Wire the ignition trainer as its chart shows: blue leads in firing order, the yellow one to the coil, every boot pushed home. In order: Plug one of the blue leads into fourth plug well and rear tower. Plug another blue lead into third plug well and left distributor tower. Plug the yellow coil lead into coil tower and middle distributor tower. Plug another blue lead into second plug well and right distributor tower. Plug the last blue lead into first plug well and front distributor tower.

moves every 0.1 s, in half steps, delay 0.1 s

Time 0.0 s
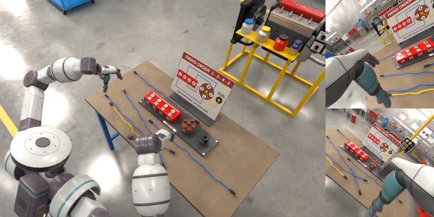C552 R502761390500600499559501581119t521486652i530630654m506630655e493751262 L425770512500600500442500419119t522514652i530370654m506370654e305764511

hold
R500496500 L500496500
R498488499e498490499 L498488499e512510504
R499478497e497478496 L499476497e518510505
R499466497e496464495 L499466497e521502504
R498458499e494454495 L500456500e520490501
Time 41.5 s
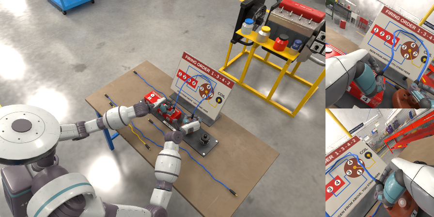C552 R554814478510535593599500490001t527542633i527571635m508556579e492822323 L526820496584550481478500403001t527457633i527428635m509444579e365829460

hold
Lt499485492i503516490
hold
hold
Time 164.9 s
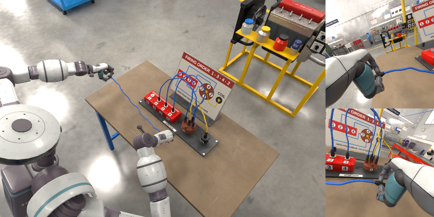C552 R510813432512594531594479527000t522543632i530571635m509556578e504811304 L408808566538592505445527421001t524458633i527429635m509444578e274737489

R521460495532524498500t506515493 L540490482481492475500
R525468495532524498500 L545492482481492475500
R527476496532524498500 L548494482481492475500e518500514
R529484497532524498500 L551498479481494475500e520502513
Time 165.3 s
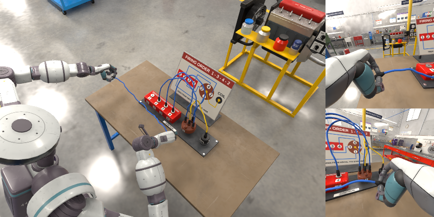C552 R515805432519585549597475505000t523543632i530571635m509556578e501814302 L416805562553585495453525415001t524458633i527429635m509444578e276738490

R528490498533524497500 L556498479481494475500e525502517
R528498503533524497500 L557504477481492475500e528512516
R524504506532524498500 L564502476482492473500
R525502508532524498500 L563504474481492475500
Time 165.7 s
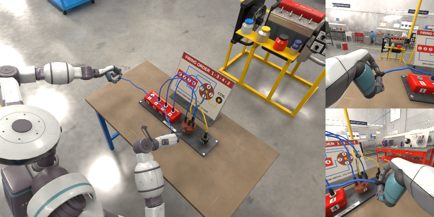C552 R521802432529573562596476484000t523543632i530571635m509556578e495820300 L428804557567573488461521410001t524458633i527429635m509444578e281738493

R521506511530522498500 L565506475481494475500
R520506513530522498500 L565504475483492476500
R520508514530522498500e463530519 L567506474483492476500
R521508515532522498500t506515494e463528524 L569506475481492475500
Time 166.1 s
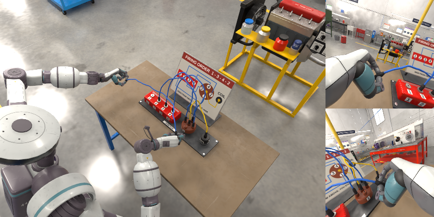C552 R526802435539558571592481465000t523543632i530571635m509556578e488827302 L442805551579559484469516406001t524458633i527429635m509444578e287745496

R523510516532524498500e461528527 L573506476481492475500
R523510516532524498500e459530533 L572510478481492475500
R523508516533524497500e459528535 L568508481481492475500
R526512515533524497500 L564512485481492475500
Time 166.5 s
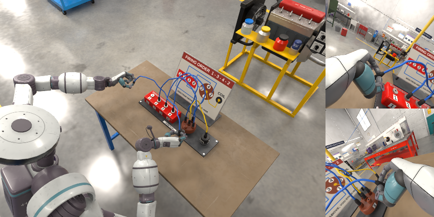C552 R531803438551542575585490448001t524542632i530571635m509556578e480832308 L456806546588543481476508403001t524458633i527429635m509444578e294759498

R531512514530524498500 L563508487483492476500e543610482
R544512516525520499500 L570512495486494479500e554614478
R564514524 L589516507493496487500
R575514534505504498500e519484530 L600514520
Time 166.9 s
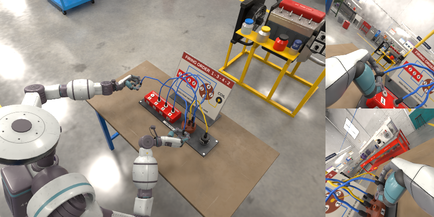C552 R539805441562527573576500435001t525542633i530571635m509556578e474837315 L469807545594527481480500402001t524458633i527429635m509444578e303778495

R564518542e522482531 L588516529
R541516539e513488531 L559516530500498500500
R515508523e503496520 L526510520
Rt506516493i501484489e502498505
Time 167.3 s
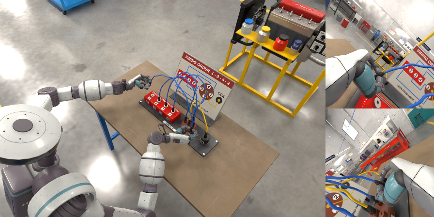C552 R551808449563526573575500434001t525542633i530571635m509556578e477834322 L485811550595526481480500402001t524458633i527429635m509444578e320786496

hold
hold
Ri503485491
hold
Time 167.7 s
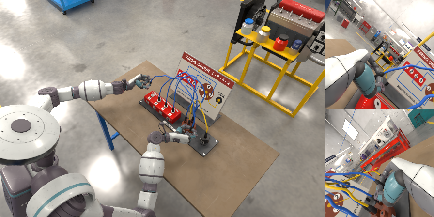C552 R550808449563526573576500435001t527541633i527570635m509556578e477834323 L485810550595526482481500402001t524458633i527429635m509444578e321786496

R499502502
Rt502516493i501484490 L500500500
hold
hold
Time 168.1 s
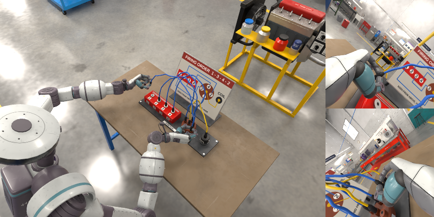C552 R550808449563526573576500435001t527541633i527570635m509556578e477834323 L485811550595526482481500402001t524458633i527429635m509444578e321786496

R502500501i503485491
hold
hold
Ri499483489
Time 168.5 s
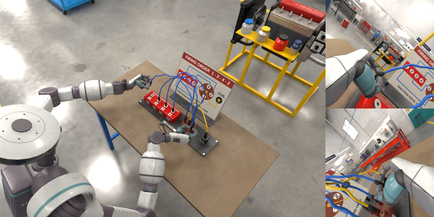C552 R551808449563526573576500435001t526542633i532570635m509556578e477834323 L485811550595526482481500402001t524458633i527429635m509444578e321786496

hold
hold
hold
Ri501484490
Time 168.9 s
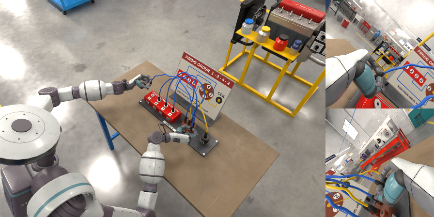C552 R551808449563526573576500435001t526542633i529570635m509556578e477834323 L485811550595526482481500402001t524458633i527429635m509444578e321786496

hold
hold
hold
hold
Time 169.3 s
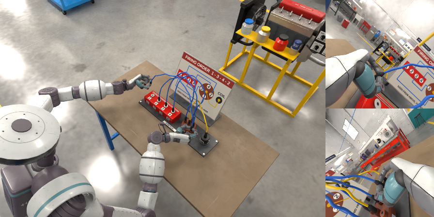C552 R551808449563526573576500435001t526542633i531570635m509556578e477834323 L485811550595526482481500402001t524458633i527429635m509444578e321786496

hold
R496502503 L499500497
R482504518499500502500 L499502475
R468508537498500504500e487504538 L499506450
R461512554495500504500e484502553 L505514433
R467520560493500505500e484498557 L515520436501500503500
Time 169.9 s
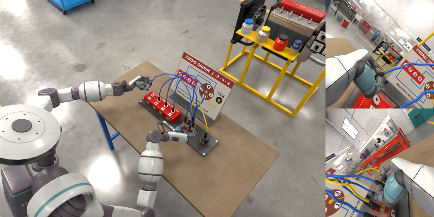C552 R548809452563527573576501435001t526542633i531570635m509556578e476834326 L485811545595526482481500402001t524458633i527429635m509444578e320788495

R483524559493500505500e487496556 L530524446
R499524551495500504500e493492548 L536522460
R504518531 L525518477
R503506513499500502500
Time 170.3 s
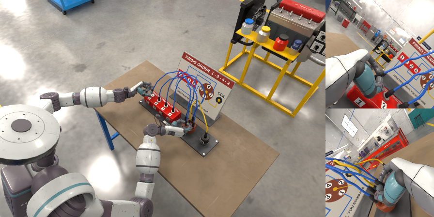C552 R544813464562532572576500435001t526542633i531570635m509556578e473834337 L489816534594528482481500402001t524458633i527429635m509444578e322794492

hold
hold
hold
hold
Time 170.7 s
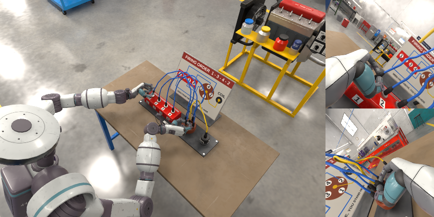C552 R544814465562533572576501435001t526542633i531570635m509556578e473833338 L491816533594528482481500402001t524458633i527429635m509444578e323795492

Rt505516493
R501500498
hold
hold
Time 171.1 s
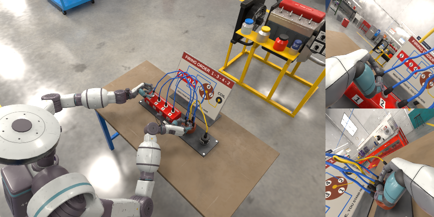C552 R544814465562533572576501435001t527542633i531570635m509556578e473833338 L491816533594528482481500402001t524458633i527429635m509444578e323795492

hold
R500504500 L503504499
R500506500498500499500 L503506499
R500508500 L503508499
R502508501 L500506500
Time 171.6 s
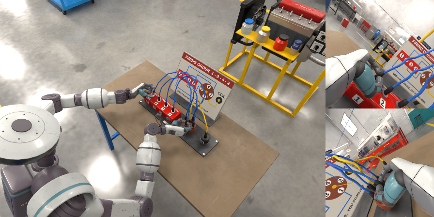C552 R544815465562533571576500435001t527542633i531570635m509556578e473833338 L491817533594528482481500402001t524458633i527429635m509444578e324796492

R503508499 L502506501
R503506499 L502506501
R501504503 L504506497
R497504505 L501506494
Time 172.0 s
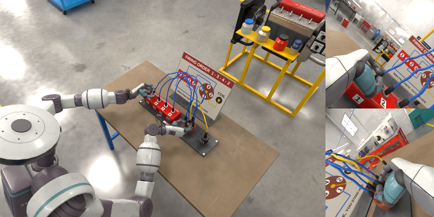C552 R544816465562533571576500435001t527542633i531570635m509556578e473834338 L491817534594528482481500402001t525458633i527429634m509444578e324796491

hold
R500502500 L501508498499500502500
R499504497496500503500 L499508502502500510500
R498508495493500505500 L495510504503500520500
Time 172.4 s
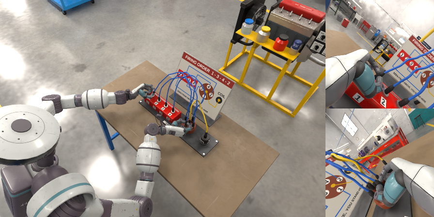C552 R544816465562533571576500435001t527542633i531570635m509556578e472834338 L491818533594528482481500402001t525458633i527429635m509444578e324796491

R496508494491500509500 L493510505503500524500
R498506495491500509500 L492510507503500524500e502434535
hold
R499504497 L494510504
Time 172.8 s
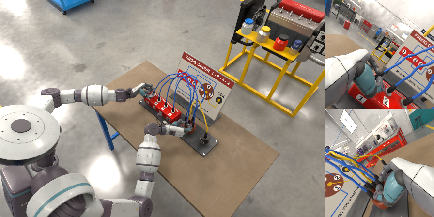C552 R544817464560539570576500435001t528541633i531570635m509556578e472834338 L490819534590541483481500402001t526458633i527429635m509444578e324786497

hold
R498504499
hold
L495508502499500502500
